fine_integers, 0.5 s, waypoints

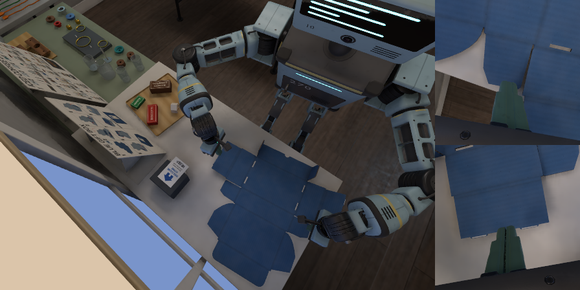R 509 -225 86, -2 25 -97, 100 4 -1, 0. L 599 233 54, 1 -1 -100, -100 0 -1, 0. Base. Camera 789 -59 915, -34 -21 -92, -50 87 -1
50923,-22519,8630,-20417,-21162,-2446,0,59871,23267,5438,22247,-22164,316,0,0,0,0

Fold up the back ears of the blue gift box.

50900,-19233,11401,-20411,-21142,-2460,500,59878,23267,5416,22244,-22165,314,34,-3,6,4
